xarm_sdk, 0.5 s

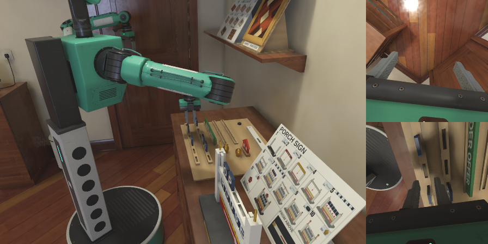R 439 -248 122, -1 -1 -100, 82 -58 0, 28. L 477 376 433, 0 0 -100, 0 100 0, 110. Base. Camera -369 -1130 705, 58 68 -44, 74 -67 -5
right.set_servo_cartesian([439.1, -248.2, 122.5, -179.8, 0.6, 54.6])
right.set_gripper_position(215)
left.set_servo_cartesian([477.2, 376.2, 433.5, -180.0, -0.1, 180.0])
left.set_gripper_position(850)
base.move(0.0, 0.0, 0.0)

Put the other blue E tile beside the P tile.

right.set_servo_cartesian([469.6, -194.2, 99.9, -179.9, 0.3, 54.6])
left.set_servo_cartesian([477.1, 376.7, 433.3, -180.0, -0.1, 180.0])
